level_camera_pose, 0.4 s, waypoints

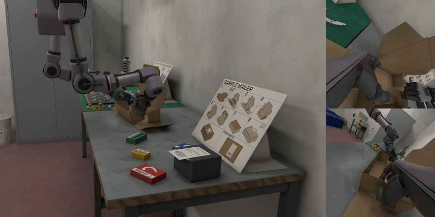R -107 367 1435, -9 98 18, -44 -20 88, 0, tips 16 37 108, 21 50 109, 5 45 62, -12 43 55, -28 40 51. L -182 331 1639, 41 9 -91, -80 -44 -41, 48, tips 15 -3 125, 24 -89 125, 5 -44 74, -11 -40 66, -27 -38 60. Base. Camera 420, 1 23 97, 100 -3 0
R473592609491598518456480588000t500500500i500500500m500500500r500500500l500500500 L454583660541509409420456459048t500500500i500500500m500500500r500500500l500500500 B500500500

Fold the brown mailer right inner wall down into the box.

R476597610491598518456480587001t504521487i499480485r500499501 L453585660543510410418462457051t499501500i501494499
